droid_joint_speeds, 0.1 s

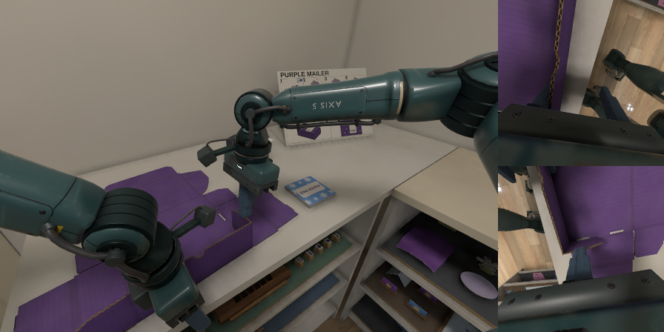R joints 116 33 -111 100 -63 76 -53, 443 -110 80, -6 12 -99, 92 38 -1, 0. L joints 132 14 -129 126 -72 37 24, 325 14 19, 8 -20 -98, -94 -34 -1, 70. Torso joints 243. Base. Camera 113 -24 394, 82 -23 -52, -27 -96 0

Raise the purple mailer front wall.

[0.00, -0.01, 0.00, -0.01, 0.00, 0.00, 0.00, 1.00, 0.00, 0.04, -0.03, -0.03, -0.03, 0.02, -0.04, 0.69, 0.002, 0.000, 0.000, 0.00]
